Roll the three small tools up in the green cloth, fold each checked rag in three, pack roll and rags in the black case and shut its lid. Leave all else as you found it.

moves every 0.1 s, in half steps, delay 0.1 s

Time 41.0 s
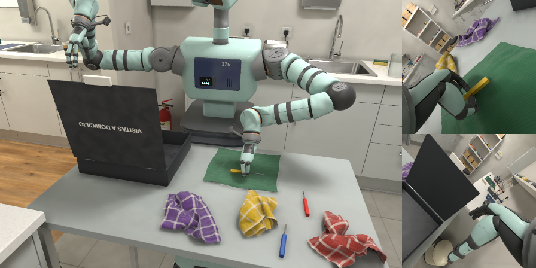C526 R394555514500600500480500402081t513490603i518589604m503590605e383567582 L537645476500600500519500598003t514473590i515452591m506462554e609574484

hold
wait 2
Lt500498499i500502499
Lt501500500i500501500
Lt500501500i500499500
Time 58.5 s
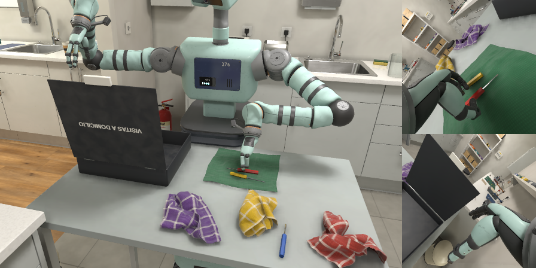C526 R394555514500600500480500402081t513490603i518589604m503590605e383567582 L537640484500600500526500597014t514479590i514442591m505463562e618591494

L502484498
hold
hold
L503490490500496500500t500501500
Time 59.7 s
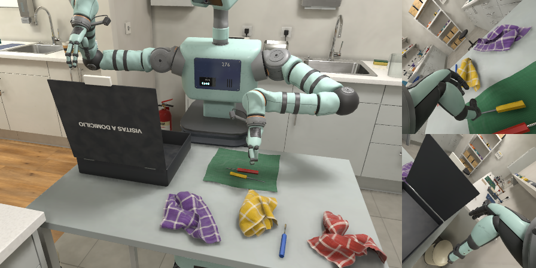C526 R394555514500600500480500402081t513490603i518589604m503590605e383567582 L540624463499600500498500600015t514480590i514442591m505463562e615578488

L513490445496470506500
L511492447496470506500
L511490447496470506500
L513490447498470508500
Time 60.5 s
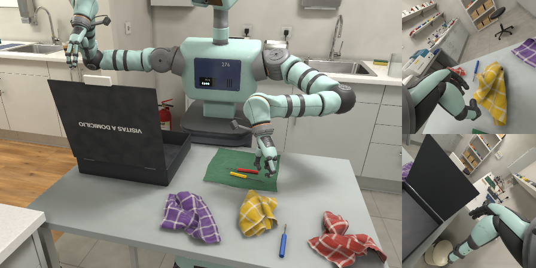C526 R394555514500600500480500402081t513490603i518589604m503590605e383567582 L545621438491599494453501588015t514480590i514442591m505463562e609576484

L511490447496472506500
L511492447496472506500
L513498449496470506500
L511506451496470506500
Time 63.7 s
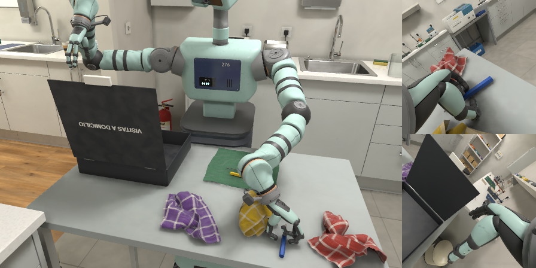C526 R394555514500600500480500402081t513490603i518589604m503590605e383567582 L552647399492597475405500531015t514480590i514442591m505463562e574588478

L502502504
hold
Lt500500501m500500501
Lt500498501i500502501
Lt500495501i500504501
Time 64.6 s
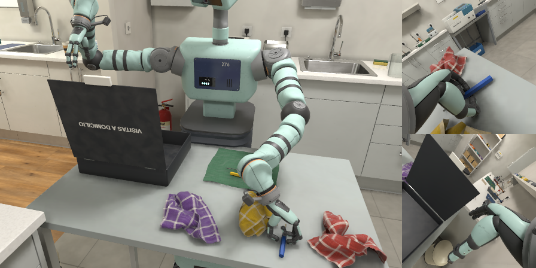C526 R394555515500600500480500402081t513490603i518589604m503590605e383567582 L552647399492597475405500531007t515475590i515447592m505464562e574588478

Lt500498500i500499500
Lt500497500
Lt500497500
Lt500501500i500501500
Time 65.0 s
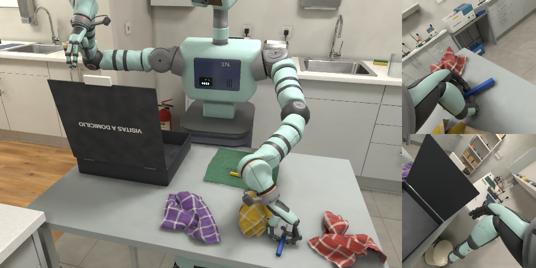C526 R394555515500600500480500402081t513490603i518589604m503590605e383567582 L552647399492597475405500531006t515473590i515447591m505463562e574588478

Lt500499499i500504499m500500499
Lt500498499i500505499m500500497
hold
Lm500500497
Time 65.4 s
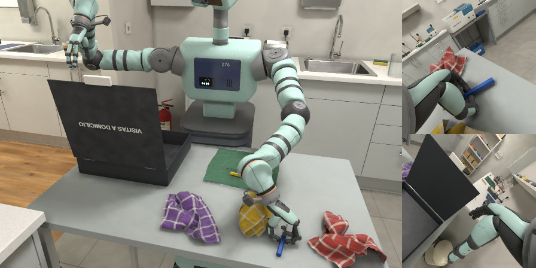C526 R394555514500600500480500402081t513490603i518589604m503590605e383567582 L552647399492597475405500531004t515473590i515450591m505463559e574588478

Lt500497499m500500497
Li500503499
Lm500500497
L502498502
L502494502
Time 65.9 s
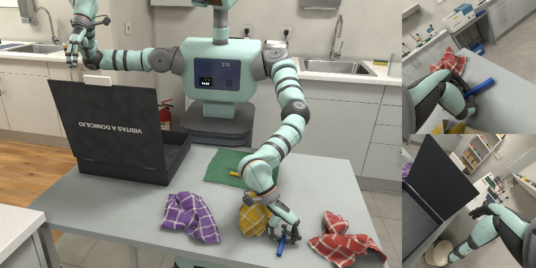C526 R394555514500600500480500402081t513490603i518589604m503590605e383567582 L552647399492597475405500531004t515473589i515450591m505463556e574588478

L502486502
L502482502t500498500i500502500m500499500
L502480502m500500501
L504480502
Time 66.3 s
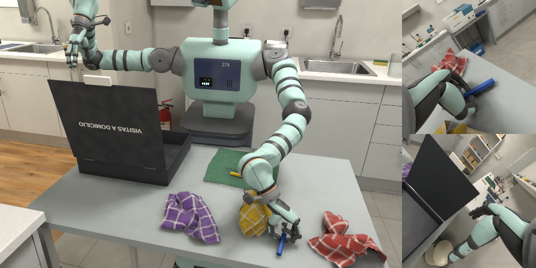C526 R394555514500600500480500402081t513490603i518589604m503590605e383567582 L552645399492597476405500531004t515473590i515450592m505463555e575587478

L504482504i500502499m500500502e504488496
L502484504
L502482502
L504482502t500498499
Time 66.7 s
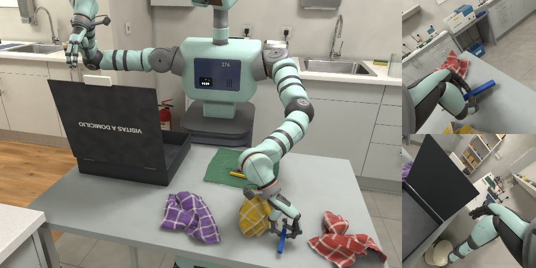C526 R394555514500600500480500402081t513490603i518589604m503590605e383567582 L552642399492597475405500531003t515473590i515451591m505463557e577585477

L502482502
L502482502
L502482502
hold
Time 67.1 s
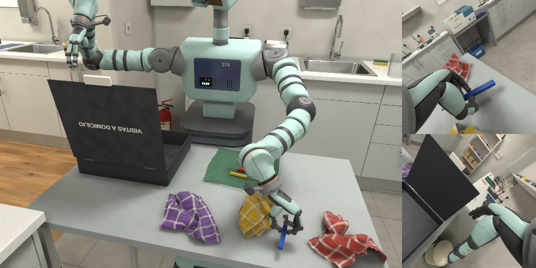C526 R394555514500600500480500402081t513490603i518589604m503590605e383567582 L552638399492597475405500531003t515473590i515451591m505463557e578584477

hold
hold
L502494508500504500500
L501488516500508500500
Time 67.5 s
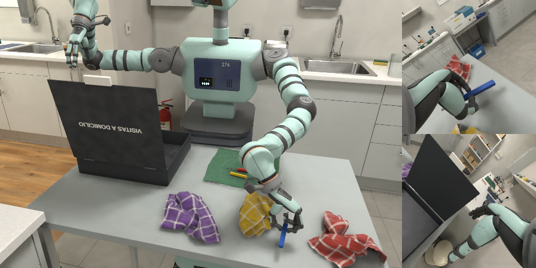C526 R394555514500600500480500402081t513490603i518589604m503590605e383567582 L552638400492597476405500532003t515473590i515451591m505463557e579584477

L501484524500512500500
L496482532500516500500
L496478538500522500500
L496472542500526502500
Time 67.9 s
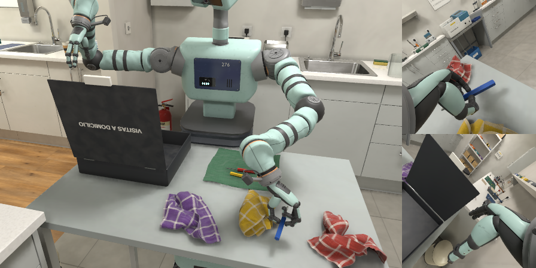C526 R394555514500600500480500402081t513490603i518589604m503590605e383567582 L551635405490597476409501542003t515473590i515451591m505463557e589583478

L495472546502526502500t500497500i500503499
L493472546502526500500t500497499m500500499
L493472546500526500500i501504499
L495474546500526500500t501496498i501504498m500500498e539482510
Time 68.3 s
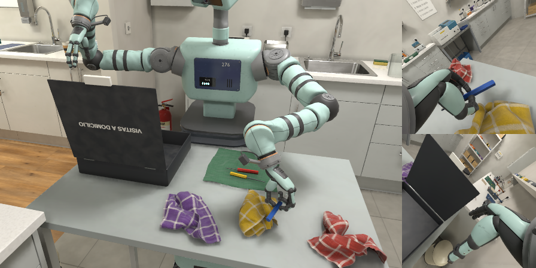C526 R394555514500600500480500402081t513490603i518589604m503590605e383567582 L549629415485597479420500559003t515472590i515451592m505463556e600582481

L495474546502526500500
L493478546502526500500
L493486544502526500500
L493494544502526500500
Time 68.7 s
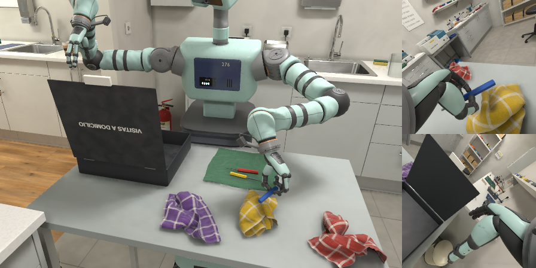C526 R394555514500600500480500402081t513490603i518589604m503590605e383567582 L547624425481597482433501574002t515472590i516452591m505463555e608578484

L493500546500526502500
L493500546500526502500
L493500546502526500500t500497499i500502499
L493500544502526500500i500503499
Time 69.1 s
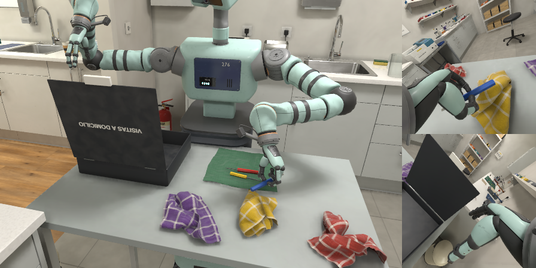C526 R394555514500600500480500402081t513490603i518589604m503590605e383567582 L545624435478597486450500586002t515472590i516452591m505463555e614578487

L493502544500526500500i500502499m500500501
L491500544500528500500
L493500546502528500500m500500502
L493500546500526500500
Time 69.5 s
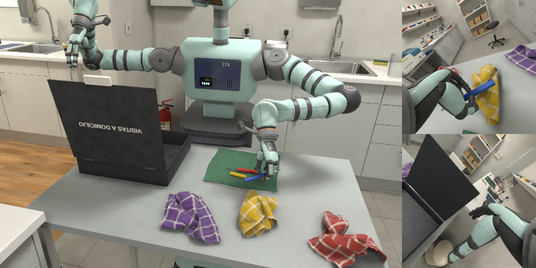C526 R394555514500600500480500402081t513490603i518589604m503590605e383567582 L543625445476597492469500595003t515472590i515451591m505463556e619578491

L493500544500526500500
L491500544502526502500
L493500544502526502500
L493500546500526500500
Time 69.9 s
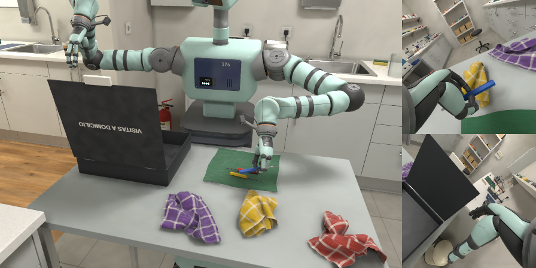C526 R394555514500600500480500402081t513490603i518589604m503590605e383567582 L541626455474597497489500599003t515472590i515451591m505463557e624578495

L493504548500524500500
L493510550500522500500
L497522554500516500500
L499532558502510502500
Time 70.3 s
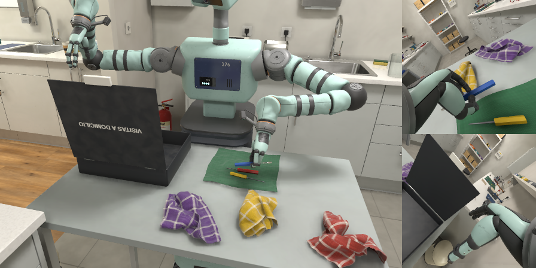C526 R394555514500600500480500402081t513490603i518589604m503590605e383567582 L539628466474597501506501600003t515472590i515451591m505463557e627580498

L499532554502506502500e503524512
L499528546e502520508
L500522534500502500500
L501514524500504500500
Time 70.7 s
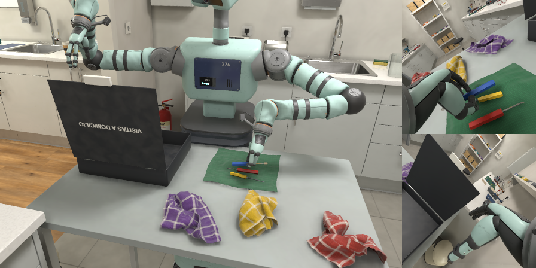C526 R394555514500600500480500402081t513490603i518589604m503590605e383567582 L539635476473596503510500599003t515472590i515451591m505463557e627585500

L501506514
hold
hold
L502500500
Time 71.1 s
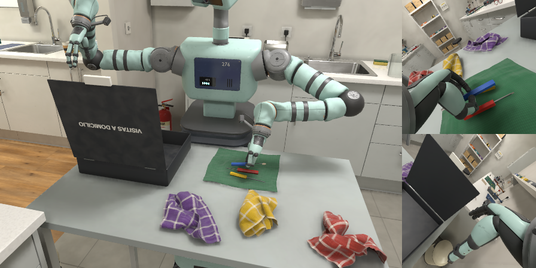C526 R394555514500600500480500402081t513490603i518589604m503590605e383567582 L538637479474596503512500599003t515472590i515451591m505463557e627586501

L502504502
L502506504
L502510502
L502514504
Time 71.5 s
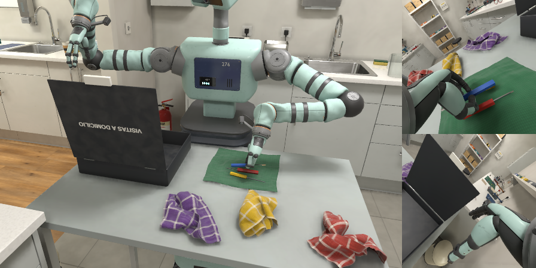C526 R394555514500600500480500402081t513490603i518589604m503590605e383567582 L539639479474596503512500599003t515472590i515451591m505463557e627587501

L502516504
L500514504
L500512504
L502508502
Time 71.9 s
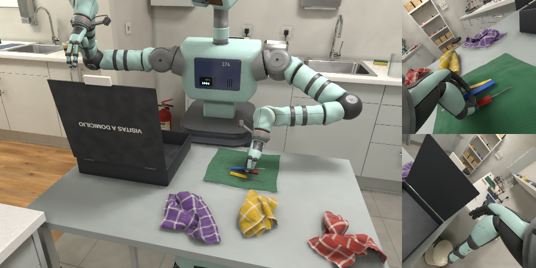C526 R394555514500600500480500402081t513490603i518589604m503590605e383567582 L538643479474596503512500599003t515472590i515451591m505463557e627590502

L502504502
L502500502
hold
hold
Lt500499500i500501500
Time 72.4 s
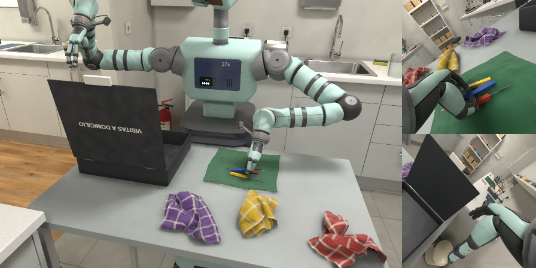C526 R394555514500600500480500402081t513490603i518589604m503590605e383567582 L538643480474596503512500599003t515472590i515451591m505463557e627591503

Lt499500500i500501500
Lt500501500i500499500
Lt500502500i500498500
Lt501502500i500497500
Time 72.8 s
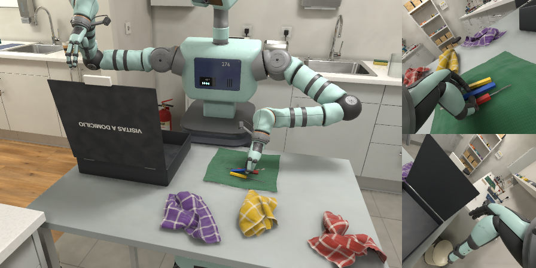C526 R394555514500600500480500402081t513490603i518589604m503590605e383567582 L538643480474596503512500599005t514474591i515450592m505463557e627591503

Lt500503500i499497500
Lt500504500i499494500m500500502
Lm500500504
Lm500500504
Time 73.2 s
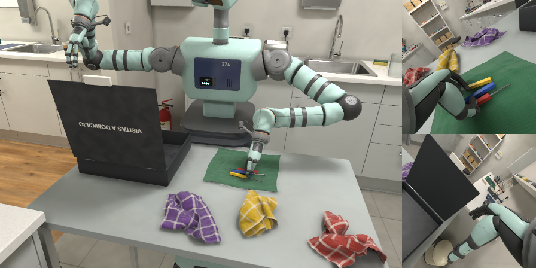C526 R394555514500600500480500402081t513490603i518589604m503590605e383567582 L538643480474596503512500599011t515477591i514444592m505463559e627591503

Lm500500503
hold
Lm500500501
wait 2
L502494502
L502490502
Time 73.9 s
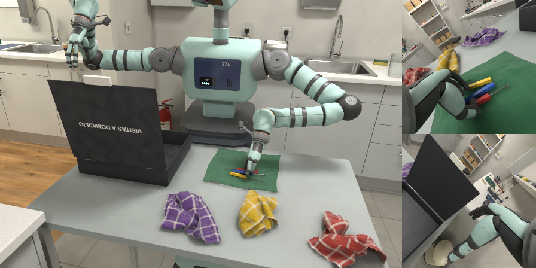C526 R394555514500600500480500402081t513490603i518589604m503590605e383567582 L538643480474596503512500599012t515478591i514443592m505463562e627590503

L500484500
L500476498
L500468494
L500462492
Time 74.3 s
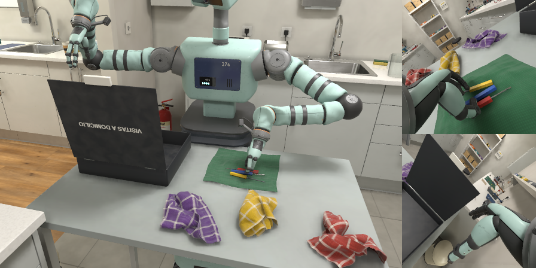C526 R394555514500600500480500402081t513490603i518589604m503590605e383567582 L538639479474596503512500599012t515478591i514443592m505463562e627588501

L505458488
L513456485
L519456483
L527460482
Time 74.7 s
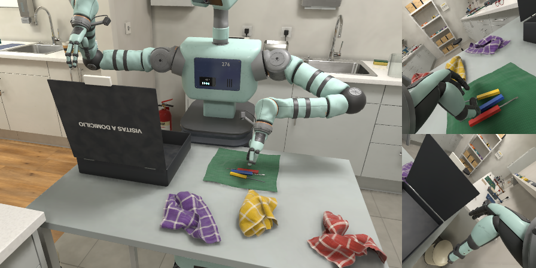C526 R394555514500600500480500402081t513490603i518589604m503590605e383567582 L540630476474596503512500599012t515478591i514443592m505463562e630580501

L525472485
L512486493
hold
hold
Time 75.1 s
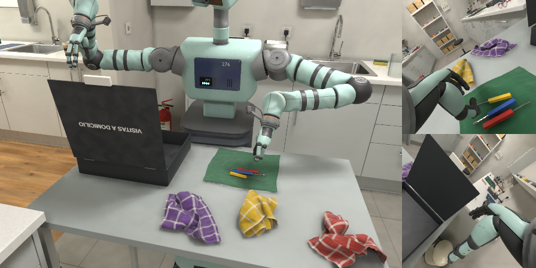C526 R394555514500600500480500402081t513490603i518589604m503590605e383567582 L544626473474596503512500599012t515478591i514443592m505463562e632575502

L500498502
hold
L500498500 B499501500
L498498498
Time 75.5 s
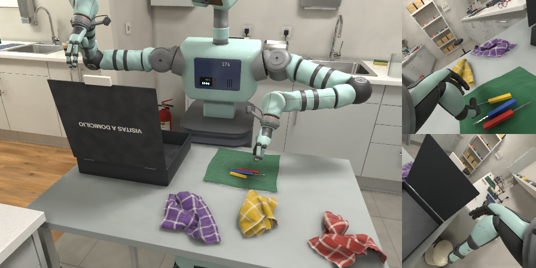C526 R394555514500600500480500402081t513490603i518589604m503590605e383567582 L543626473474596503512500599012t515478591i514443592m505463562e632575502

L498498498 B498502500
L496498496 B496502500
L494496496 B495503500
L492496496 B495504500
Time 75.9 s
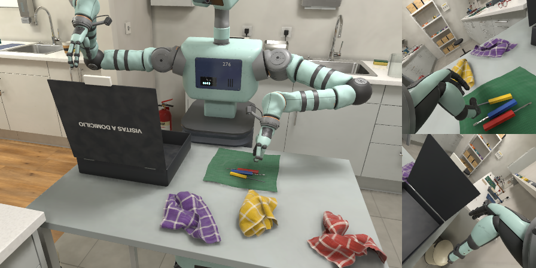C526 R396555516500600500480500402081t513490603i518589604m503590605e384567583 L543626473474596503512500599012t515478591i514443592m505463562e632576502

L492498494 B495504500
L490498491 B494504500
L487498489 B493505500
L487498489e485502485 B492506500
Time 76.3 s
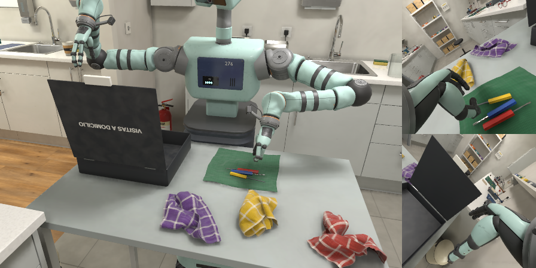C526 R398555518500600500480500402081t513490603i518589604m503590605e386567585 L543626473474596503512500599012t515478591i514443592m505463562e632577502

L489496487 B492506500
L487496487 B491507500
L483498485 B490507500
L483498485 B490507500
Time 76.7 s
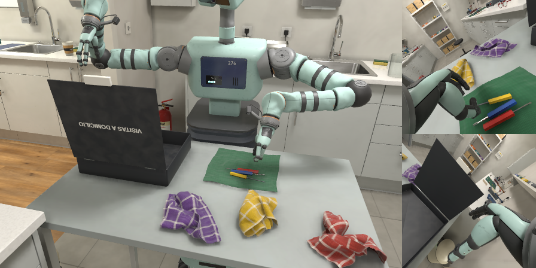C526 R402555521500600500480500402081t513490603i518589604m503590605e390567589 L543626473474596503512500599012t515478591i514443592m505463562e632578502

L481496485 B489508500
L481496483 B489508500
L481498483 B488508500
L481498481 B488509500
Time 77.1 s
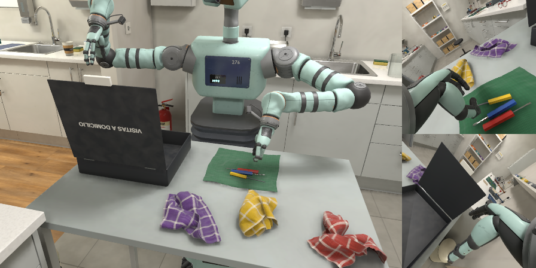C526 R406555525500600500480500402081t513490603i518589604m503590605e395567593 L543626473474596503512500599012t515478591i514443592m505463562e632580503

L479496481 B488509500
L479496481 B487509500
L477498481 B487510500
L477498481 B487510500
